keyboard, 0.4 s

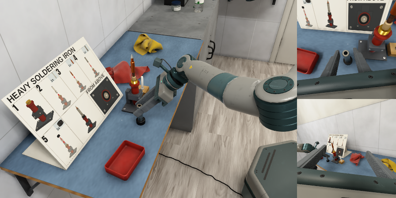R 311 389 1154, -94 7 -34, -30 29 91, 128. L -63 649 732, -69 72 7, 10 0 99, 44. Camera 721, -3 64 77, 100 4 0

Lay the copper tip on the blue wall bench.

L> d10 r77 w29 e2 l1
